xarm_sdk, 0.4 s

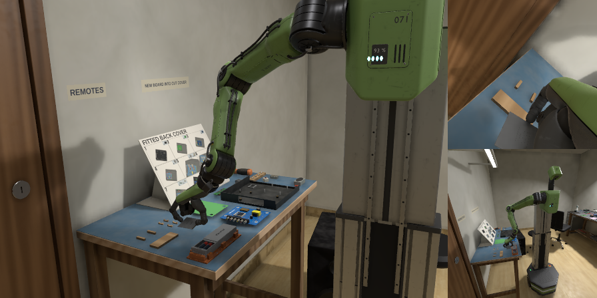R 105 -523 70, -6 -3 -100, 8 -100 2, 27, tips 16 18 107, 16 76 108, 6 44 63, -10 43 56. Base. Camera 973 80 534, -85 -47 -22, -48 88 -3
arm.set_servo_cartesian([105.3, -523.4, 70.1, 178.8, 3.6, 4.3])
arm.set_gripper_position(236)
arm.move_thumb(16.4, 18.4, 107.0)
arm.move_index(16.1, 75.8, 107.7)
arm.move_middle(6.1, 44.3, 63.3)
arm.move_ring(-9.9, 42.6, 55.7)
base.move(0.0, 0.0, 0.0)

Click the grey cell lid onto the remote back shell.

arm.set_servo_cartesian([134.2, -456.1, 97.0, 179.7, 0.1, -2.2])
arm.set_gripper_position(102)
arm.move_thumb(16.4, 26.5, 104.8)
arm.move_index(17.2, 66.9, 104.8)
arm.move_middle(6.1, 44.3, 63.2)
arm.move_ring(-9.9, 42.6, 55.6)
